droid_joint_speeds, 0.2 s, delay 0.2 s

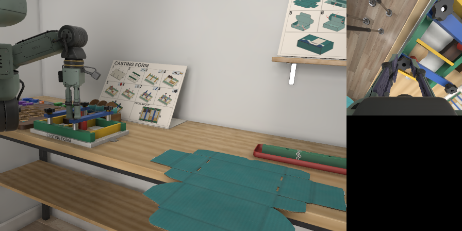R joints -65 99 52 136 -125 -108 158, 488 -22 958, 0 0 -100, 85 53 0, 31. Torso joints 578. Base. Camera -207 -740 1173, 87 44 -22, 46 -89 6

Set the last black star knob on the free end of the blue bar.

[-0.14, 0.19, 0.05, 0.00, -0.06, 0.18, -0.67, 0.65, -0.002, 0.000, 0.000, 0.00]
